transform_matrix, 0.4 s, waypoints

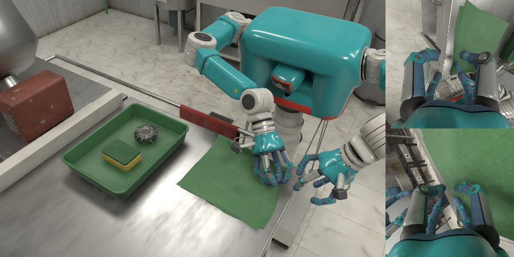R 598 148 22, 45 57 -69, -86 6 -51, 25, tips 0 -19 123, 20 0 123, 0 19 123, -20 0 123. L 625 227 83, 9 -45 -89, 81 -49 33, 53, tips 0 33 123, 34 0 123, 0 -33 123, -34 0 123. Camera 1172 270 672, -63 -42 -65, -55 83 0
right matrix: 0.249 -0.858 0.449 0.598 -0.822 0.058 0.567 0.148 -0.512 -0.510 -0.691 0.022; gripper: 0.025; thumb: 0.000 -0.019 0.123; index: 0.020 0.000 0.123; middle: 0.000 0.019 0.123; ring: -0.020 0.000 0.123
left matrix: 0.583 0.808 0.089 0.625 0.747 -0.489 -0.451 0.227 -0.320 0.329 -0.888 0.083; gripper: 0.053; thumb: 0.000 0.033 0.123; index: 0.034 0.000 0.123; middle: 0.000 -0.033 0.123; ring: -0.034 0.000 0.123

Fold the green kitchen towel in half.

right matrix: 0.233 -0.863 0.449 0.597 -0.825 0.069 0.560 0.145 -0.514 -0.501 -0.696 0.036; gripper: 0.043; thumb: 0.000 -0.028 0.123; index: 0.033 0.000 0.123; middle: 0.000 0.035 0.124; ring: -0.029 0.000 0.123
left matrix: 0.584 0.807 0.089 0.626 0.747 -0.491 -0.449 0.227 -0.319 0.328 -0.889 0.082; index: 0.033 0.000 0.123
